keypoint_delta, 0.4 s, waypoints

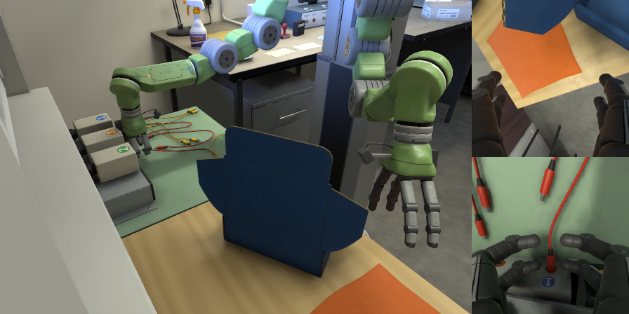R -338 594 941, -9 99 15, 53 17 -83, 23, tips 18 -19 130, 18 20 130, -18 20 131, -18 -20 131. L 290 448 451, -4 94 -34, -3 34 94, 126, tips 18 74 147, 18 -74 147, -18 -74 147, -18 74 147. Base. Camera 619, -1 55 83, 100 2 0

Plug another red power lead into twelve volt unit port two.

R501475569513510469524497465t500500500i500500500m500500500r500500500 L501500500499500500499499500 B500500500
